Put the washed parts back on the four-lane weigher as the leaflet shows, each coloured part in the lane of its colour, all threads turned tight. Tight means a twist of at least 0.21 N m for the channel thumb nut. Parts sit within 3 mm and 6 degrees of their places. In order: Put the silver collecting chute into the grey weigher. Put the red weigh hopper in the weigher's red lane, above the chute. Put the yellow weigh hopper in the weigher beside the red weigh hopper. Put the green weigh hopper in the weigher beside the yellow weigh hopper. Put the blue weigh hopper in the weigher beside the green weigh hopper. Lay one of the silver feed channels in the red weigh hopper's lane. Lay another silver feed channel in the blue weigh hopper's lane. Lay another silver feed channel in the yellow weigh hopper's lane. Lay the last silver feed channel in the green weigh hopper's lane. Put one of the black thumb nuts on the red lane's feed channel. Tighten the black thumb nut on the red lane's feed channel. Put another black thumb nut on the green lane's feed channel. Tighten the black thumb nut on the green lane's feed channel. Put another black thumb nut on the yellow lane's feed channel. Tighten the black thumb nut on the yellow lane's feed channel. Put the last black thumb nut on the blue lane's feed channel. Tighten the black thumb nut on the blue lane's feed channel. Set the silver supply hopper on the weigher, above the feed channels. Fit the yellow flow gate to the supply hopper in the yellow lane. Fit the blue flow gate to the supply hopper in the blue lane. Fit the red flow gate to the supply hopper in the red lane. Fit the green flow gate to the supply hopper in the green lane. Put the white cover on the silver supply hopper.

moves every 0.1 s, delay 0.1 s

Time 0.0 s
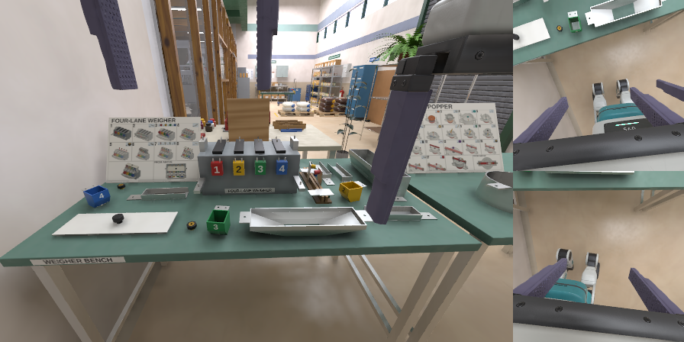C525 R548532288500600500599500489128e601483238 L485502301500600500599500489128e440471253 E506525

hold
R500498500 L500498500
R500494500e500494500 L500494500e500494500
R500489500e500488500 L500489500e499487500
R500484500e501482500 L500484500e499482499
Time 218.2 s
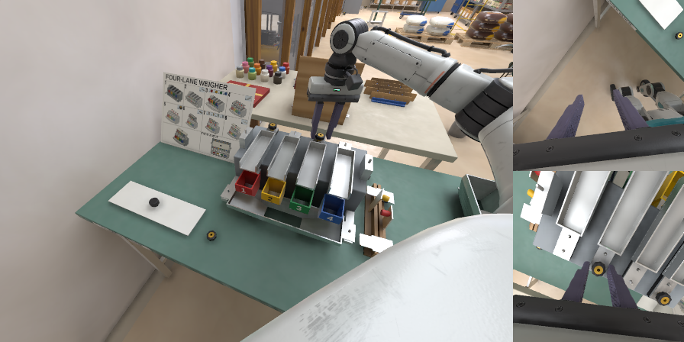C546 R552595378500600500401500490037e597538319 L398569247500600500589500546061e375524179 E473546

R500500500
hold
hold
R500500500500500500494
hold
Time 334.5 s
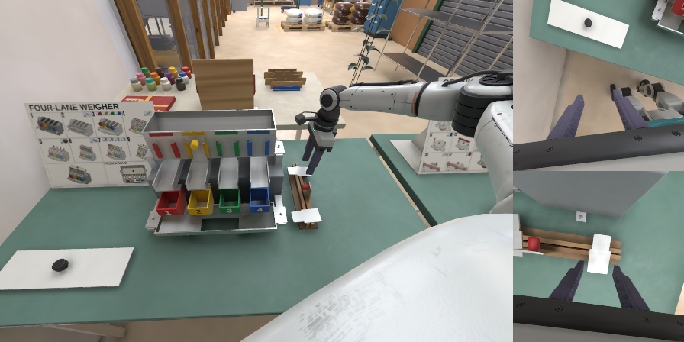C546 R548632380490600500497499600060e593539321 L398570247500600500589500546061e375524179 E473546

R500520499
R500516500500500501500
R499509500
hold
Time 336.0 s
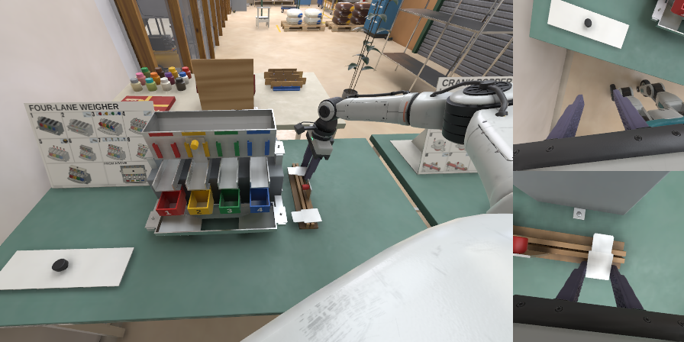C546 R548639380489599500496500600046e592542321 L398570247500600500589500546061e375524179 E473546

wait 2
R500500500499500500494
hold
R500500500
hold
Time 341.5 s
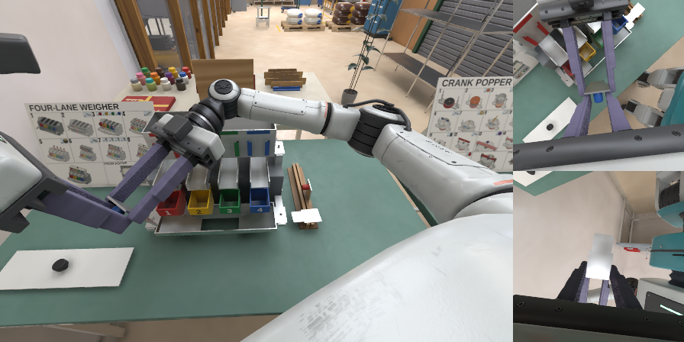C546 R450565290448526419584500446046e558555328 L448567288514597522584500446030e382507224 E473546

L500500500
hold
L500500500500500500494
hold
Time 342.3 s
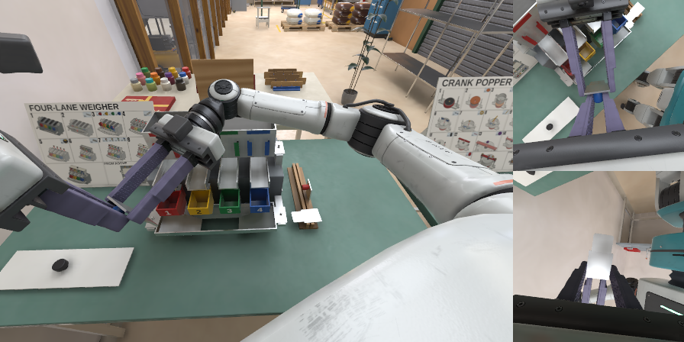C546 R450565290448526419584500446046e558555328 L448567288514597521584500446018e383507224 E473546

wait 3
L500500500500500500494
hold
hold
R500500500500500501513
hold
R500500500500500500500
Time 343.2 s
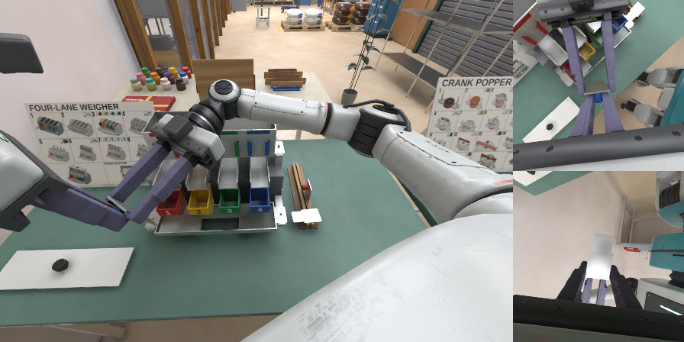C546 R450565290447526419584500446046e558555328 L448567288514597521584500445017e383507224 E473546

hold
hold
hold
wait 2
R504498505e502504499
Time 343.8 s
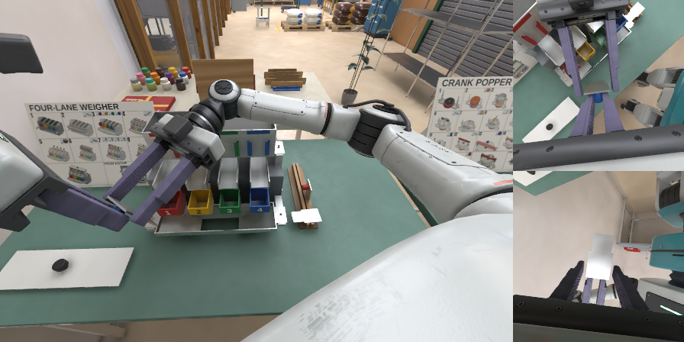C546 R450565290447526419584500446059e558555328 L448567288514597521584500446017e383507224 E473546

R508496512e504507498
R513494519
R519494523502499500500
R533496523509494500500
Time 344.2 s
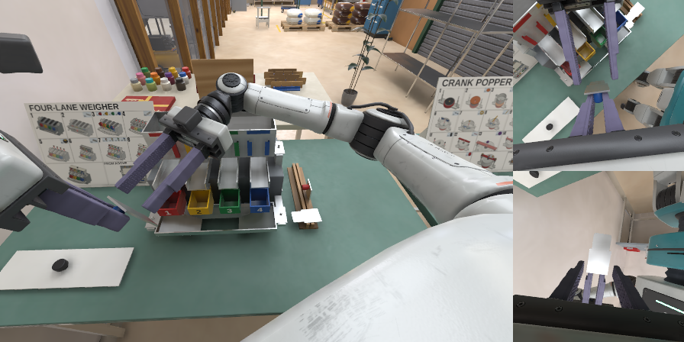C546 R455563298448527419584501446059e561555328 L448567288514597521584500446017e383507224 E473546

R547501520516489499500
R556504517522486499500
R560507513525483499500e523474501
R562508512527482498500e526471499
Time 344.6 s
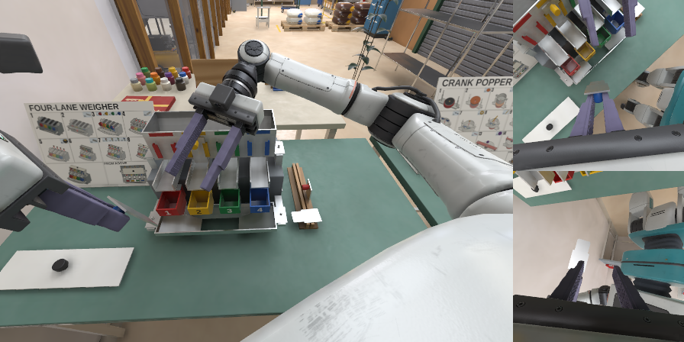C546 R478564305464551422593513465059e570547328 L448567288514597521584500445017e382507224 E473546

R562508513527482498500e529474496
R562507514527482498500e531478493
R562506515527482498500
R561506516527482498500
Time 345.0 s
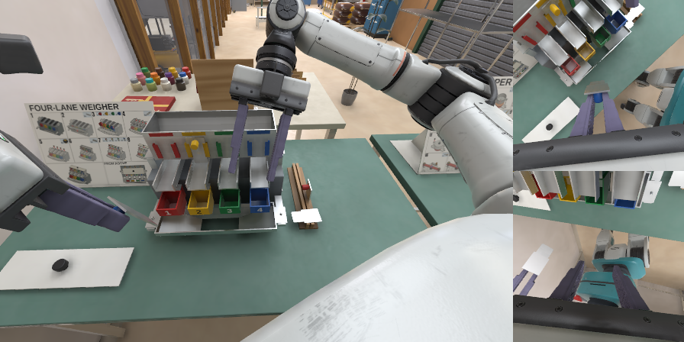C546 R505567311483580443598519497059e583537325 L448567288514597521584500445017e382507224 E473546

R561506516526482497500
R560505516526482497500e539489480
R559504517526482498500e543489474
R553503515523484498500
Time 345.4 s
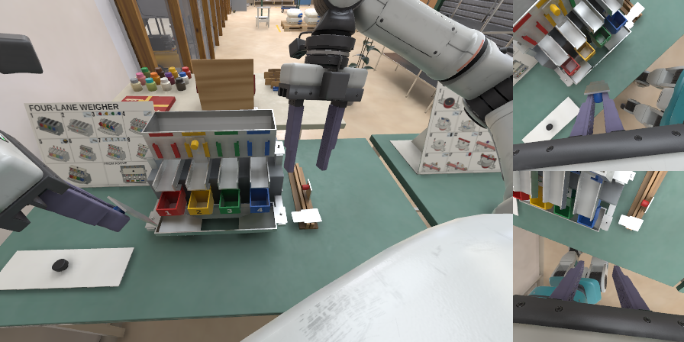C546 R531569318496597476595511529059e601532316 L448567288514597521584500445017e383507224 E473546

R544502513520487498500
R532502510515490499500
R522501507510493499500
R511500504
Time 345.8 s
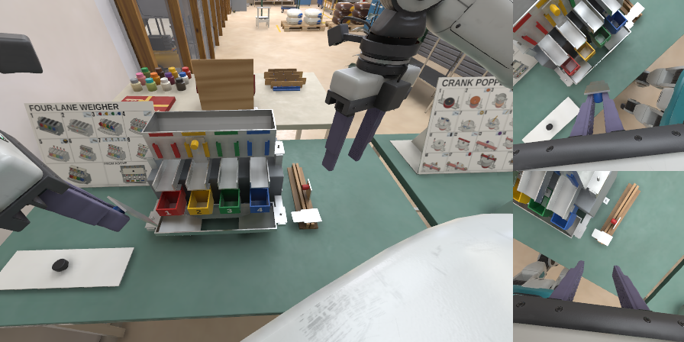C546 R546570323499600499589501545059e613533306 L448567288514597521584500446017e382507224 E473546

R503500501501499499500
hold
hold
hold
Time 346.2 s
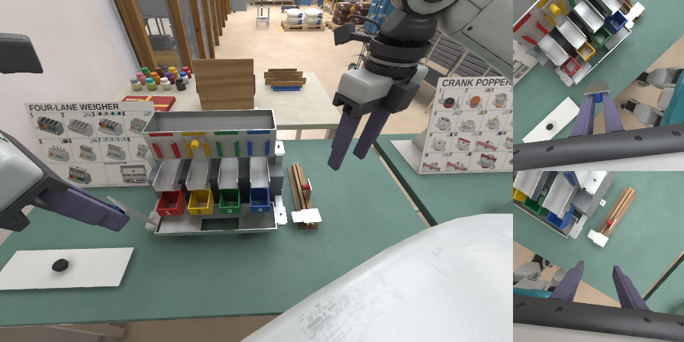C546 R547570323500600500589500546059e613533305 L448567288514597521584500446017e383507224 E473546

B500500493
B500500480
R501500500 B500500466
B500500453
L501500500 B500500443
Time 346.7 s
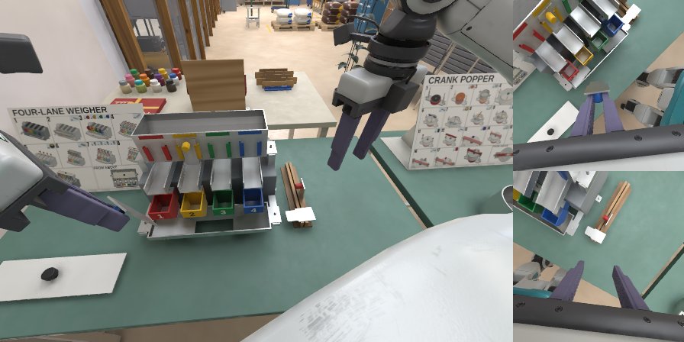C546 R547570323500600500589500546059e615533303 L448567288514597521584500445017e383507227 E473546

R501500500500501500500 B500500435
B500500429
L501499501 B500500426
B500500427
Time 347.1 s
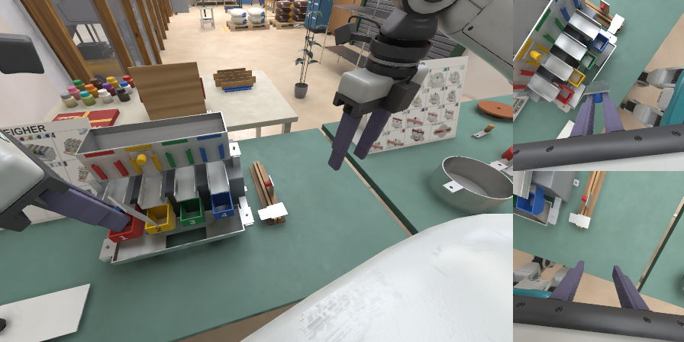C546 R547570323500600500589500545059e616533302 L448567288514597521584500445017e383507228 E473546

L500500500 B500500431
R500500499 B500500438
B500500447
B500500457
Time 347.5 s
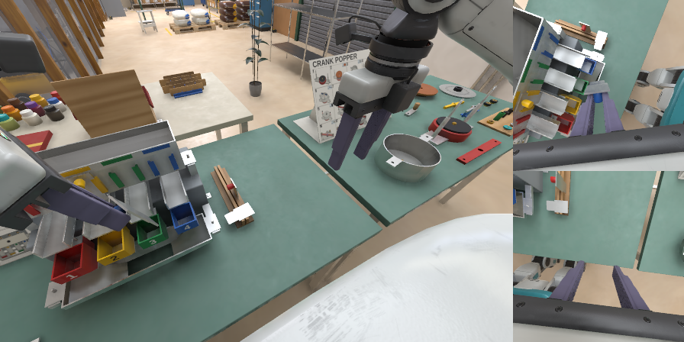C546 R547570323500600500589500545059e615533303 L448567288514597521584500446017e383507227 E473546

R499500500 B500500470
L499500499 B500500484
R498500501500499500500
hold
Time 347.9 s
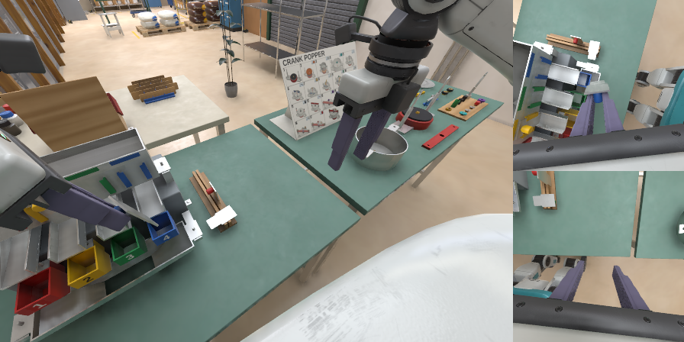C546 R547570323500600500589500545059e613533305 L448567288514597521584500446017e382507224 E473546

hold
hold
hold
L500493500
L500485501500499500500
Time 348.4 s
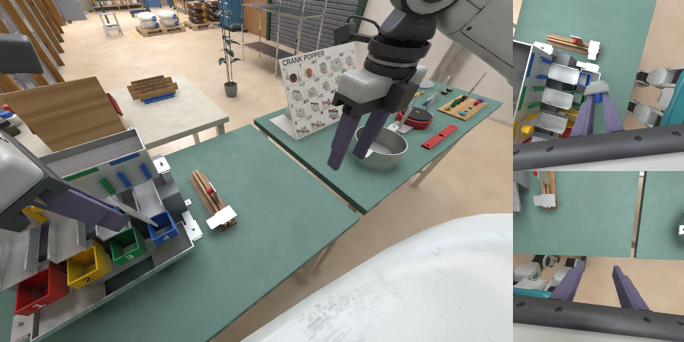C546 R547570323500600500589500546059e613533305 L448566288514597521584500446017e383506224 E473546

L498479505499494500500
L495479511497488500500
L492486520495479500500
L490495526493472500500
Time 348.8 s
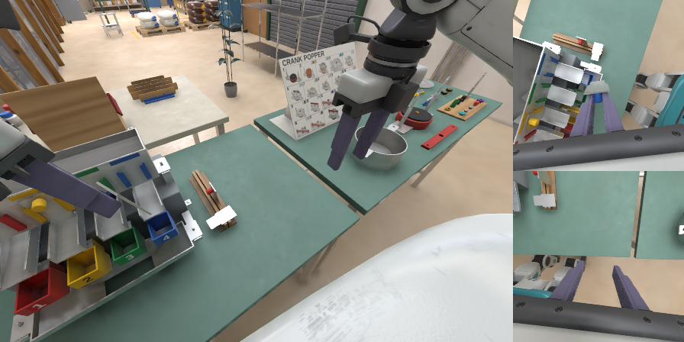C546 R547570323500600500589500546059e613533306 L447558291511597520590498457017e386502228 E473546

L489498529493469500500e519487521
L489499529494468501500e521487521
L489499529494468501500e522491523
L489499528493468500500e522494524
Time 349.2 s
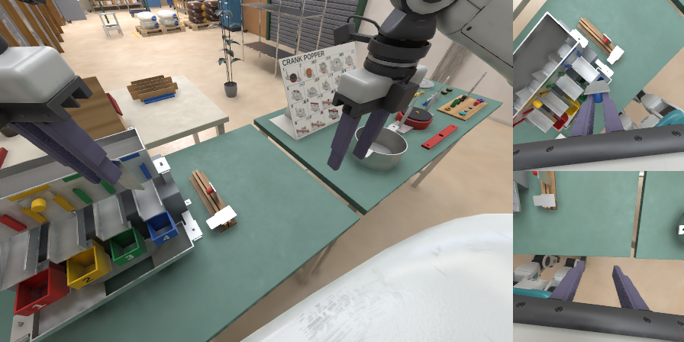C546 R547570323500600500589500546059e613533306 L442557304503599512600496504017e396497238 E473546

L489498528493469500500
L490499527494471501500
L490502524496477501500
L489504521498484500500
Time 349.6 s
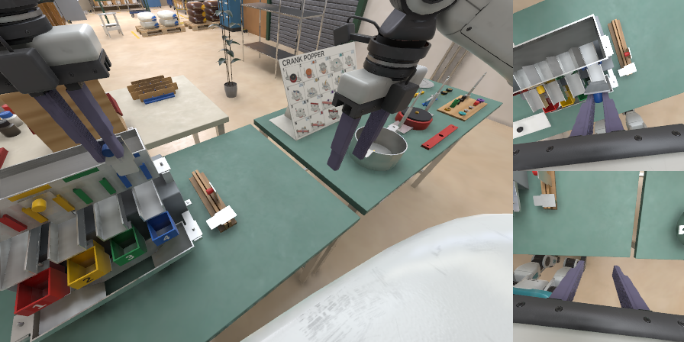C546 R547570323500600500589500546059e613533305 L438557316500600501588499547017e405498248 E473546

L490504517499492500500
L492505512
L496503507
hold
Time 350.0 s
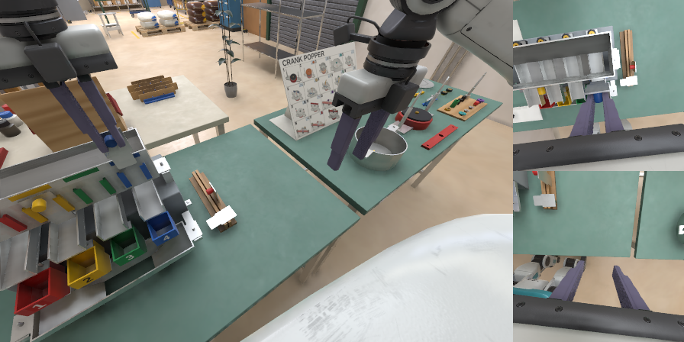C546 R547570323500600500589500546059e613533305 L434559322500600500582500557017e408500252 E473546

L500500500
hold
hold
L499501501
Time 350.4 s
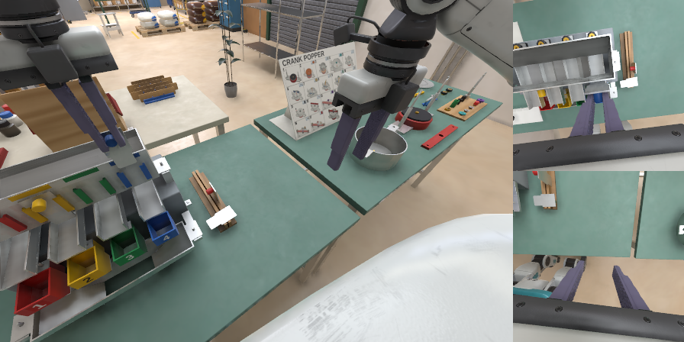C546 R547570323500600500589500546059e613533305 L434559322500600500583500556017e408500252 E473546

L499502502
L499504501500499500500
L500504500
L500505500
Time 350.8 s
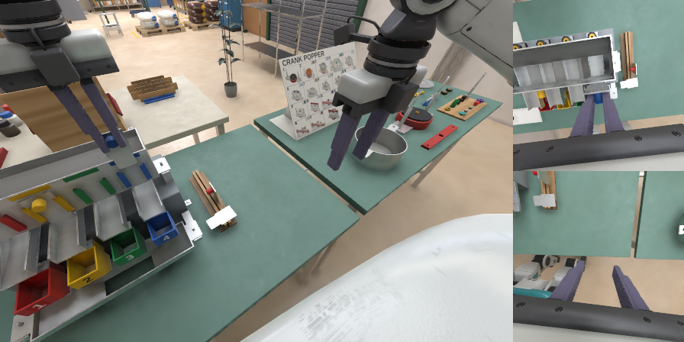C546 R547570323500600500589500546059e613533305 L433561323500600500582500557017e408501253 E473546

L500507500
L500510500e499501499
L500512500
L500513500
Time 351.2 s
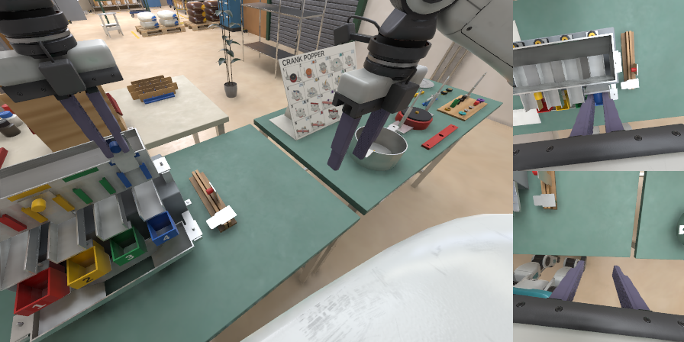C546 R547570323500600500589500546059e613533305 L433564323500600500582500557017e407501253 E473546

L500513500
L500511500
L500508500
L500506500
